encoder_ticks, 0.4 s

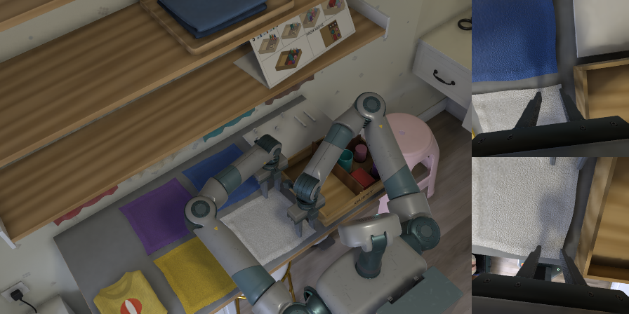R joints 115 21 -97 134 -71 76 -71, 370 -44 25, 0 0 -100, 0 -100 0, 48. L joints 102 10 -91 91 -78 90 -99, 575 -48 25, 0 0 -100, 0 -100 0, 46. Torso joints 547. Base. Camera -320 573 1588, 55 -30 -78, -57 -82 -8
3357,2291,943,3576,1236,2909,1241,48,3211,2159,1008,3086,1161,3076,925,46,547,0,0,2048

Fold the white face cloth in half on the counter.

3353,2289,940,3576,1229,2907,1244,48,3206,2160,1005,3088,1156,3072,925,46,547,0,0,2048
